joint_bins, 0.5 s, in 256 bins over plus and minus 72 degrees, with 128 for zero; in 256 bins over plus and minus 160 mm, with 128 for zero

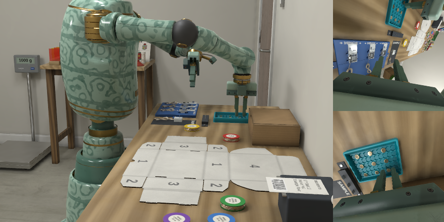R joints 98 15 -114 64 -102 80 -66, 585 -119 854, 0 0 -100, 100 0 0, 17. L joints 61 45 -65 125 101 -69 -92, 387 32 946, 0 -72 -70, 0 -70 72, 29. Torso joints 303. Base. Camera 517 -1731 1252, -13 96 -24, 99 13 0

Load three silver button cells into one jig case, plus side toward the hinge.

125 127 128 125 128 126 128 39 128 128 128 128 128 128 128 67 128 128 128 128
